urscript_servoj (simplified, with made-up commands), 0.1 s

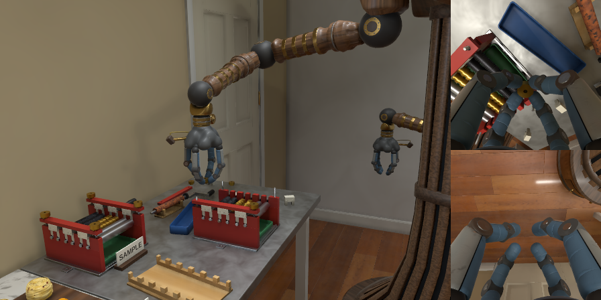R joints -50 -24 51 116 18 -100 -66, 421 -357 725, 0 -1 -100, 32 95 -1, 31, tips 0 -25 178, 26 0 179, 0 26 178, -26 0 179. L joints 11 83 107 101 -79 -75 98, 375 741 923, 0 0 -100, 83 55 -1, 22, tips 0 20 178, 21 0 177, 0 -21 178, -20 0 178. Torso joints 416. Base. Camera -686 1362 1309, 81 -54 -23, -56 -83 -3
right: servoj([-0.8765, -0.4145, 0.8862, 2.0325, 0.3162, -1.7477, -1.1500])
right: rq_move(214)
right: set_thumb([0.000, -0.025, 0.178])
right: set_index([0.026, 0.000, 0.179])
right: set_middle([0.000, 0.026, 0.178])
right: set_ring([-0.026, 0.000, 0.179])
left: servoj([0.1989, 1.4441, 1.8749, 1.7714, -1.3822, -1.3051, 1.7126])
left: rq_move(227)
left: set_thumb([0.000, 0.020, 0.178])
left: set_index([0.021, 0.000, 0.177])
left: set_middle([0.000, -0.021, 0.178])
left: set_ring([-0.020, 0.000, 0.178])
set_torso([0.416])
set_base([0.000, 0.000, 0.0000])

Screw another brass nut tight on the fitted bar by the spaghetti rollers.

right: set_thumb([0.000, -0.026, 0.178])
right: set_index([0.027, 0.000, 0.179])
right: set_middle([0.000, 0.025, 0.178])
left: servoj([0.2823, 1.4623, 1.8738, 1.7410, -1.4071, -1.2904, 2.0750])
left: rq_move(246)
left: set_thumb([0.000, 0.013, 0.174])
left: set_index([0.009, 0.000, 0.171])
left: set_middle([0.000, -0.009, 0.171])
left: set_ring([-0.010, 0.000, 0.172])
